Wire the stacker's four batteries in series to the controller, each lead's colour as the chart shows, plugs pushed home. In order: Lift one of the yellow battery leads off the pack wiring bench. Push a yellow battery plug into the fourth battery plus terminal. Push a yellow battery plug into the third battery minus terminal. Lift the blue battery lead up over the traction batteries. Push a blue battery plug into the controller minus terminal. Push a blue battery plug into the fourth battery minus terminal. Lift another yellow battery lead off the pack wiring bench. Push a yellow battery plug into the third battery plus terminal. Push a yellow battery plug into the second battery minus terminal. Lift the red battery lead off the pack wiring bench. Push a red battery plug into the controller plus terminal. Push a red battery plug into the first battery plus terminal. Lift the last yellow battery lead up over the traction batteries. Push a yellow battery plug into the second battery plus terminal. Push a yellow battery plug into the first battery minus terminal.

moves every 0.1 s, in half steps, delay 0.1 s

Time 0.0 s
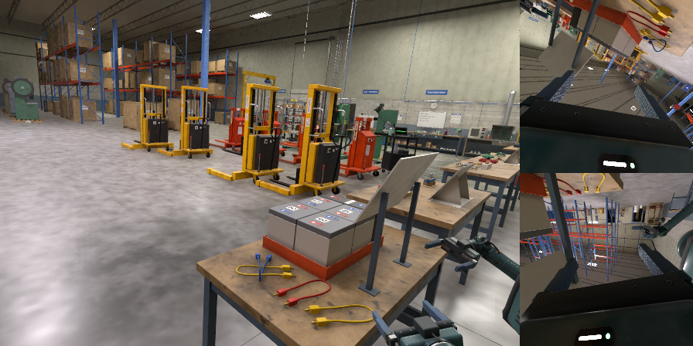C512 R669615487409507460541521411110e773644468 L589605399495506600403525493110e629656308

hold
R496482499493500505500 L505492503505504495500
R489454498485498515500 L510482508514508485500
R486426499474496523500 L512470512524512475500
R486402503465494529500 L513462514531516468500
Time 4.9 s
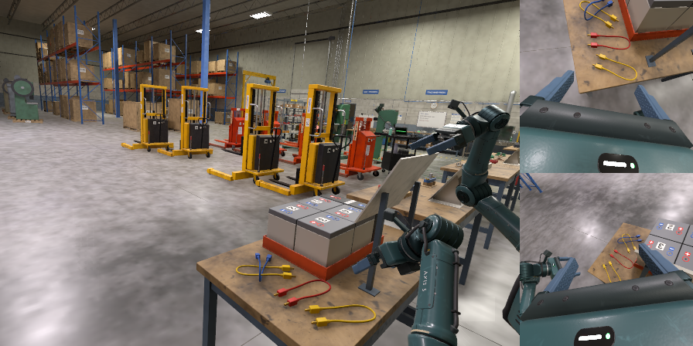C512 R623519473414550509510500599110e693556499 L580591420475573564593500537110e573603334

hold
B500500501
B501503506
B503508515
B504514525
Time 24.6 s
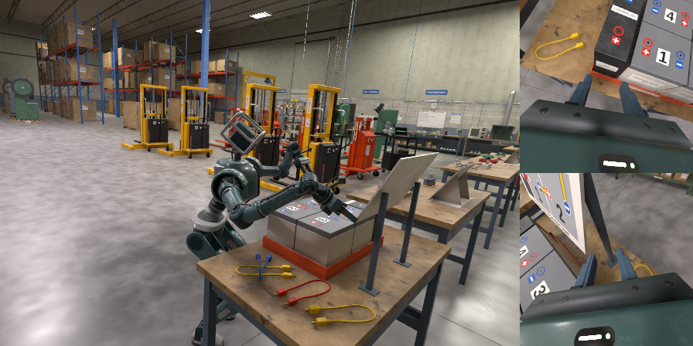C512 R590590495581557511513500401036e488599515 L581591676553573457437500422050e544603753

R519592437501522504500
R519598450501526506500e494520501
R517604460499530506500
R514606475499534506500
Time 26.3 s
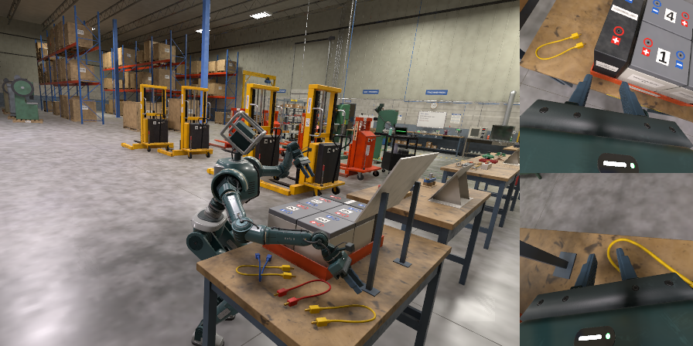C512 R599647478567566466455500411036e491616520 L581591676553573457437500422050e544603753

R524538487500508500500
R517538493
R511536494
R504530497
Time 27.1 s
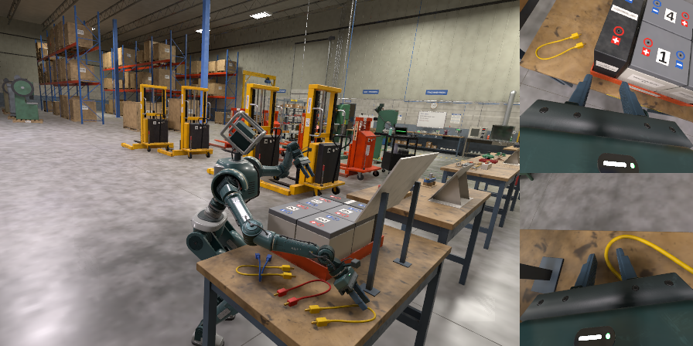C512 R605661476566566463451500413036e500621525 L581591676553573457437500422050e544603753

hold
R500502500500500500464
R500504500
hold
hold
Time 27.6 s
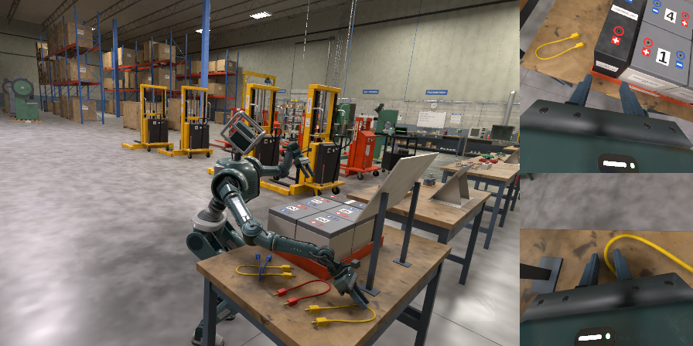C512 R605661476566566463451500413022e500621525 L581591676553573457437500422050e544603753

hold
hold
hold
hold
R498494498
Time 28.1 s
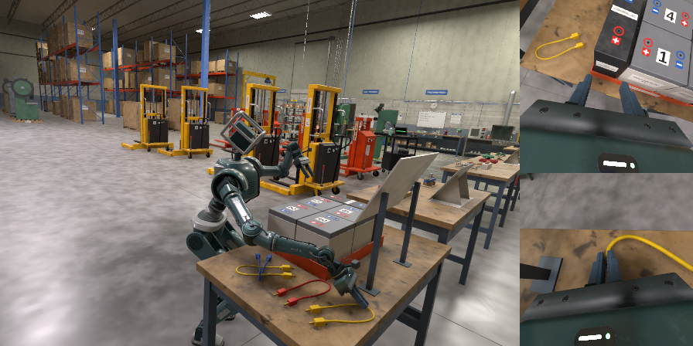C512 R605661476566566463451500413006e500621525 L581591676553573457437500422050e544603753

R496488499
R493480495
R489472494500498500500
R484460491500496500500
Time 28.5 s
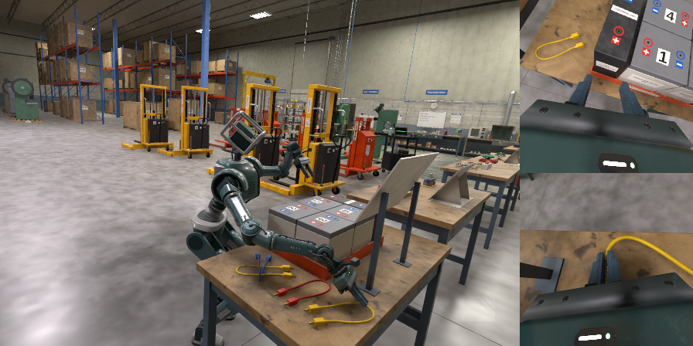C512 R604658475566566463451500413006e499620525 L581591676553573457437500422050e544603753

R480452490500496502500
R477442486502496502500e478470480
R470432483502494502500
R461424479500494502500
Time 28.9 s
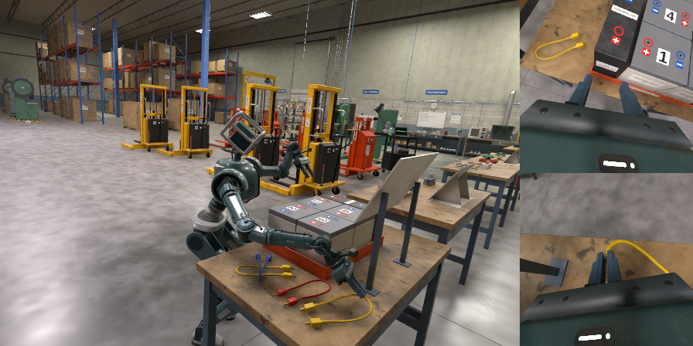C512 R599647472566567466454500411006e494616521 L581591676553573457437500422050e544603753

R457420476501492504500
R450420473503490504500
R443422470503490504500
R436426465503490504500
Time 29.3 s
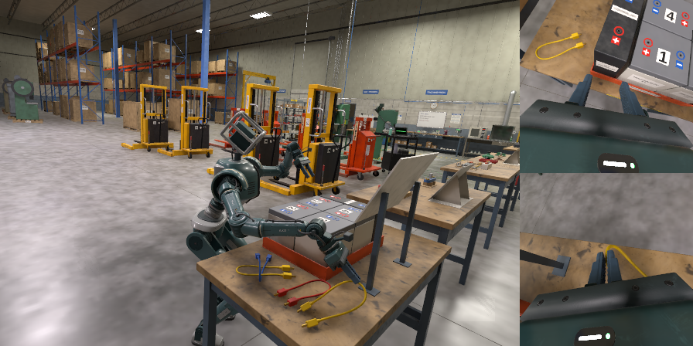C512 R589630467567568470459500409006e488609517 L581591676553573457437500422050e544603753

R432432464503488504500
R427438461501488506500
R425440459501488506500
R425440459503488506500
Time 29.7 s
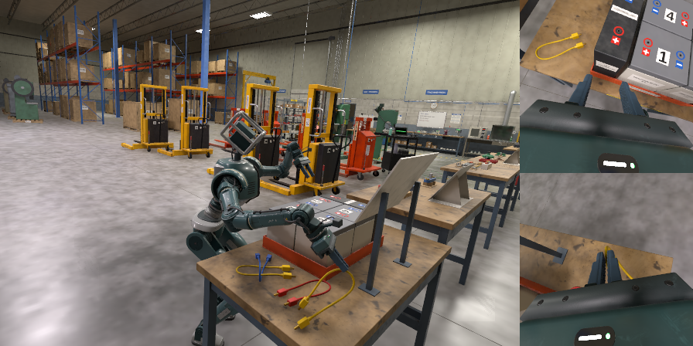C512 R574616459567571477468500405006e481603514 L581591676553573457437500422050e544603753

R428440463503488504500
R433436466501488504500
R440430471499490506500
R452424483501492506500
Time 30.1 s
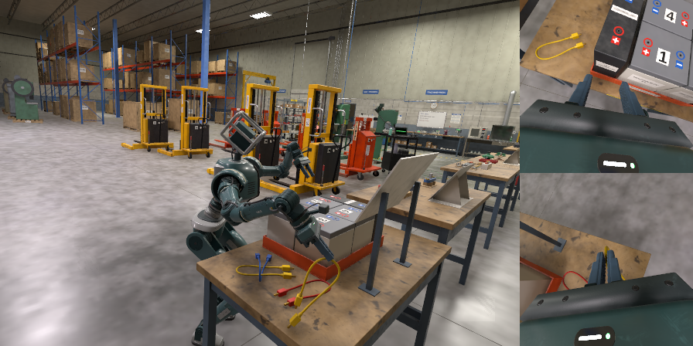C512 R559602451566573484477500403006e481596513 L581591676553573457437500422050e544603753

R462420491501494504500
R469414500499496504500
R475408509
R484404521499502504500
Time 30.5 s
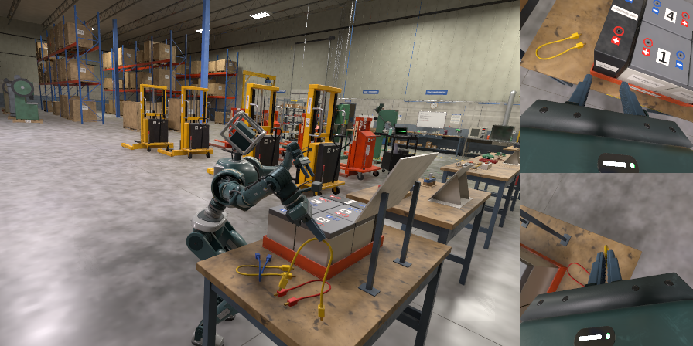C512 R550585449565575488481500402006e487581516 L581591676553573457437500422050e544603753

R489402530
R495402540500506502500
R497404547500508502500
R496408554500508502500
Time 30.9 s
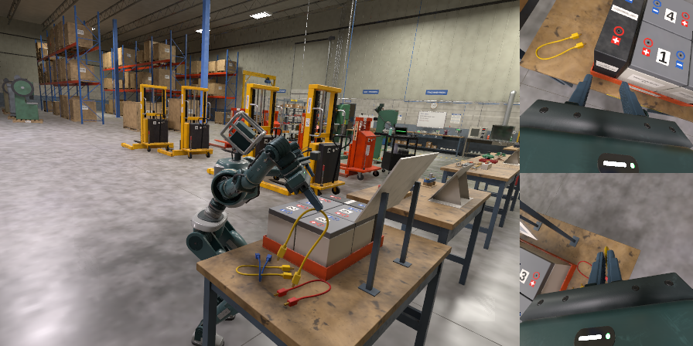C512 R548564456564576486478500402006e490566521 L581591676553573457437500422050e544603753

R491412561500506502500
R486418564500508502500
R482428565500508502500e495486505
R481444563500506502500e491496498
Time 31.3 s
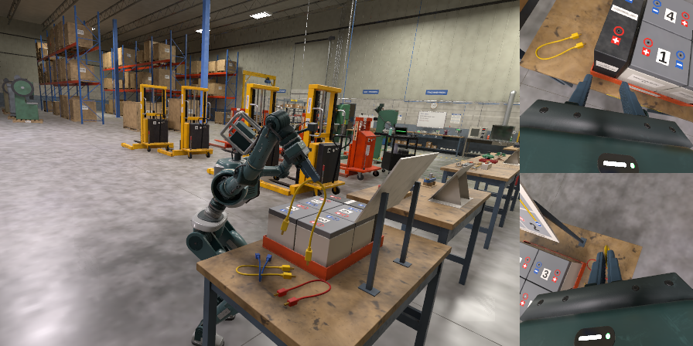C512 R546546469562577482472500404006e490560524 L581591676553573457437500422050e544603753

R480458557502504502500e481500495
R483472548502502500500e468500490
R485484541e463502489
R496500531e471510489
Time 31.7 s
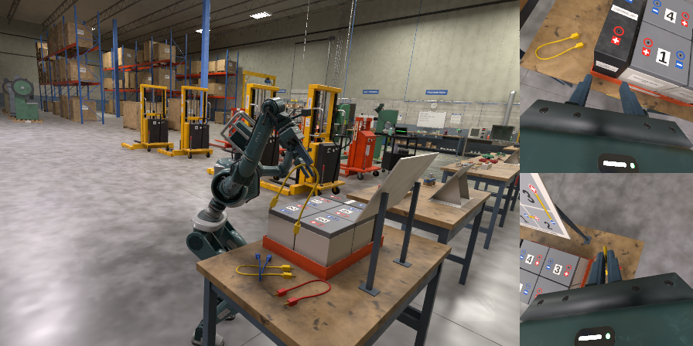C512 R542538481560577480469499405006e486559523 L581591676553573457437500422050e544603753

R506512521502496500500
R514522508502494498500
R522532498500492498500
R530538486500490498500
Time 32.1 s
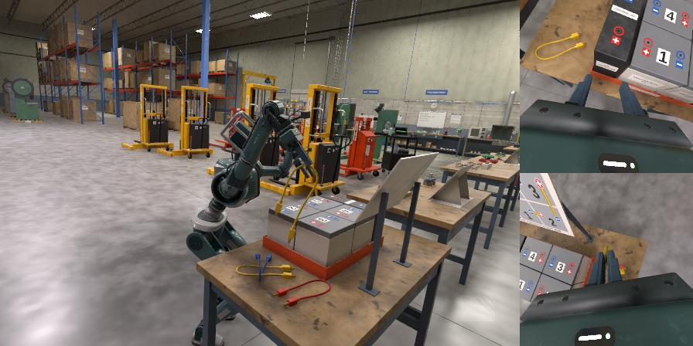C512 R543541484562577482472500404006e482563520 L581591676553573457437500422050e544603753

R536538477500490498500
R537536471500490498500
R539530468500492498500
R536522473500494498500
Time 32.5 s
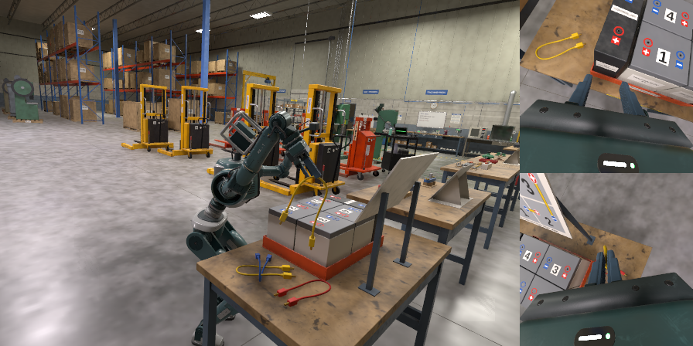C512 R551549479564576487479500402006e484567519 L581591676553573457437500422050e544603753

R531516480498496498500
R519512484498496498500
R512508490
R507502495
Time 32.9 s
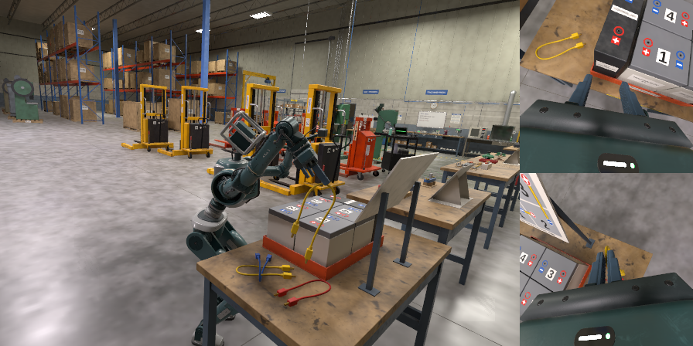C512 R556552475565575488482500402006e488566521 L581591676553573457437500422050e544603753

hold
hold
hold
hold
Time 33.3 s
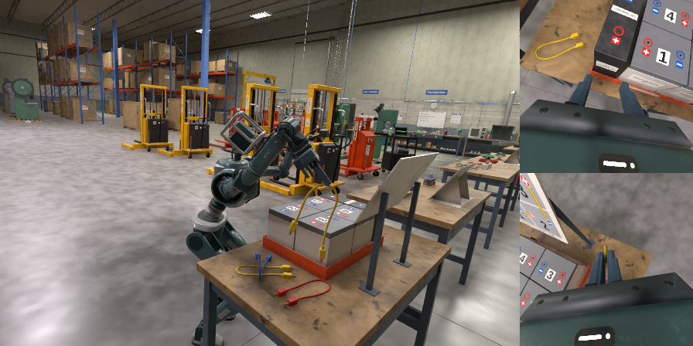C512 R557552475565575488483500402006e489565521 L581591676553573457437500422050e544603753

hold
hold
R500492500e498488500 L500492500e500490500
R500478500e498476500 L500478500e500478500
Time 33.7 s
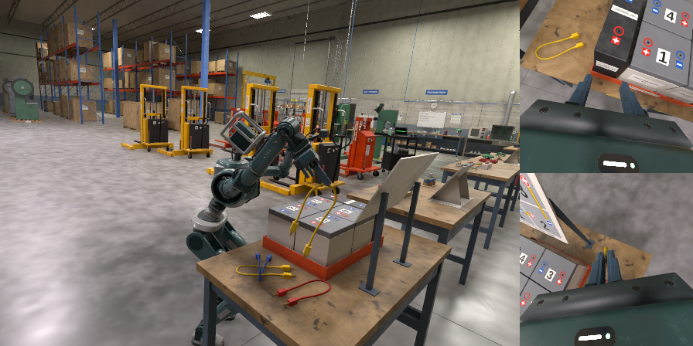C512 R557552475565575488483500402006e489565521 L581591676553573457437500422050e544603753

R500464500e500462502 L500464500e500466500
R500454500e505452507 L500454500e503458495
R500452500e507450507 L500454500e505458495
R500456502e502456502 L500458500e502460498
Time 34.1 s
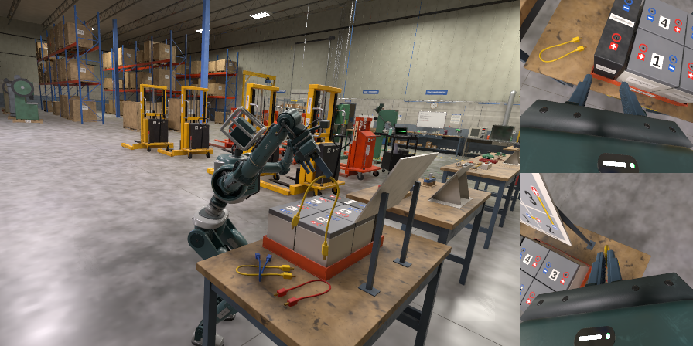C512 R557544475565575489483500402006e489558522 L581582676553573457437500422050e545596753

R498462500e500460498 L500462500e500460500
R498464500e500464500 L500464500e500462500
R500466500e502464500 L500466500e500466500
R500466500e500464500 L500466500e500466500
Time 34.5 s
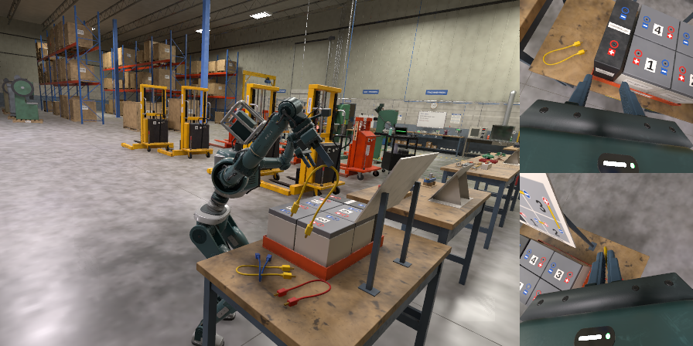C512 R557536475565575488483500402006e489549522 L581574676553573457437500422050e545587753

R500466500e500464500 L500466500e500466500
R500466500e500466498 L500468500e500468500
R500462500e502462500 L500464500e500464500
R500462500e502462500 L500462500e500462500
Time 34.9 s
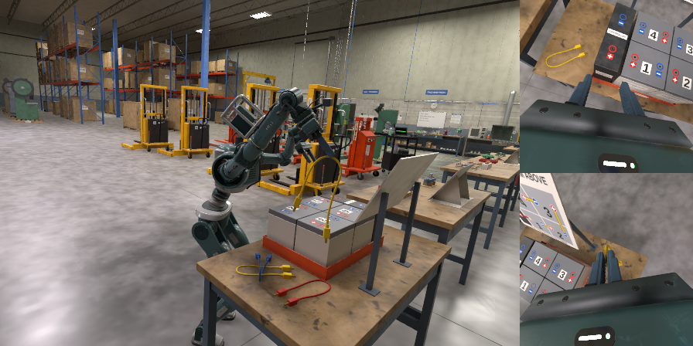C512 R557528475565575488483500402006e489541522 L581567676553573457437500422050e545580753

R498462500e500462500 L500462500e500462500
R500464500e500464498 L500464500e500464500
R500472500e495472493 L500472500e495466505
R500484500e492486491 L500484500e493478505
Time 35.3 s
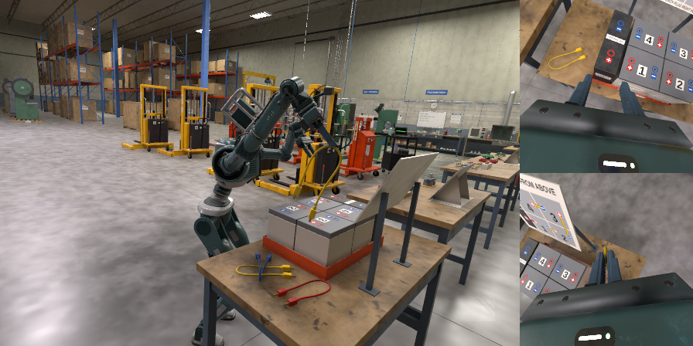C512 R557520475565575488483500402006e489534522 L581559676553573457437500422050e545572752

hold
hold
L500500502
hold
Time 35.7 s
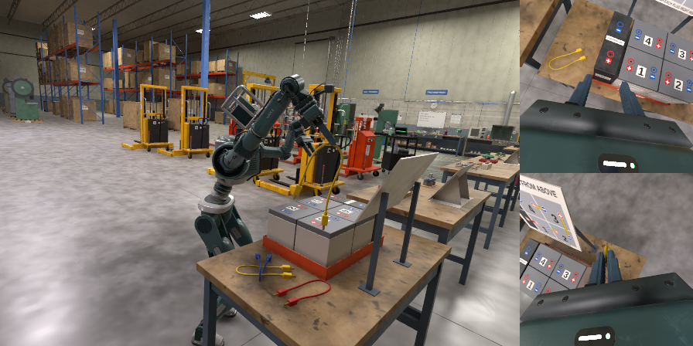C512 R557519475565575488482500402006e488532521 L581558676553573457437500422050e544569753

hold
hold
L500500500
B500500499
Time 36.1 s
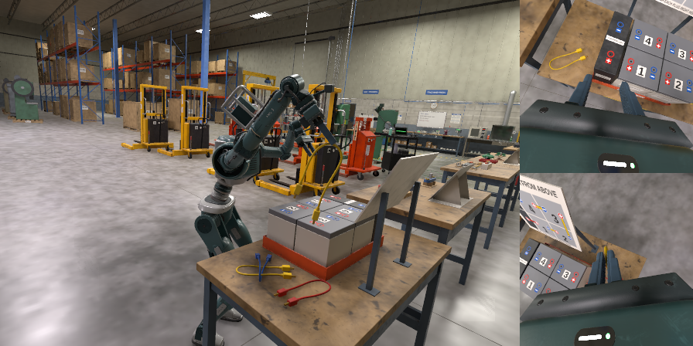C512 R557519475565575488483500402006e488532521 L581558676553573457437500422050e544569753

B502502490
B505505475
B509509458
B512512445
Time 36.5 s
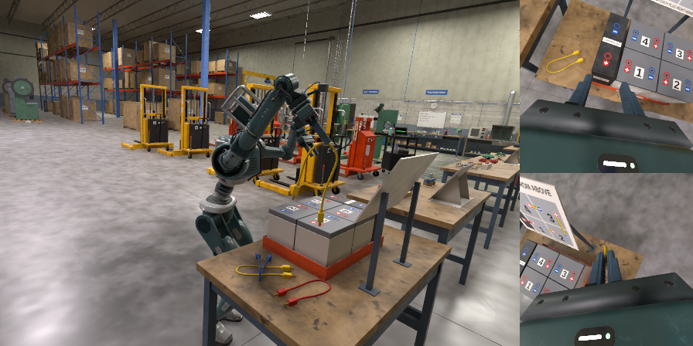C512 R550519471564575485478500403006e485532521 L584558671551573455434500425050e549569751

B514513436
B515514432
B515514432
B514513436
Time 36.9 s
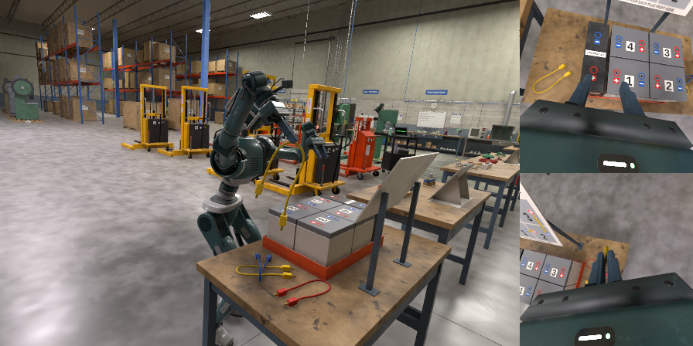C512 R522519462561575473460500409006e468532523 L593558652542573446421500439050e573569738

B512511445
B509508458
B506505473
hold
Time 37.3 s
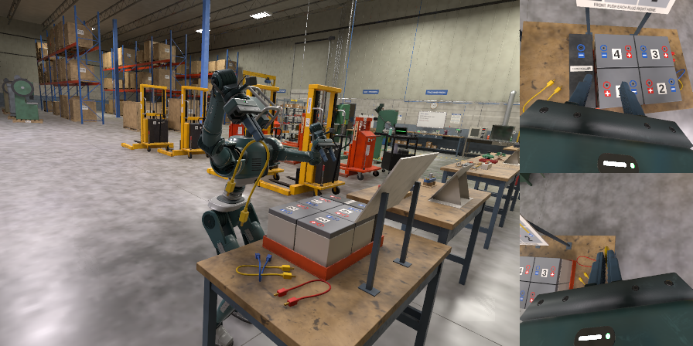C512 R499519459556575464446500416006e454532528 L598558636533573440412500452050e592569723

hold
hold
hold
hold
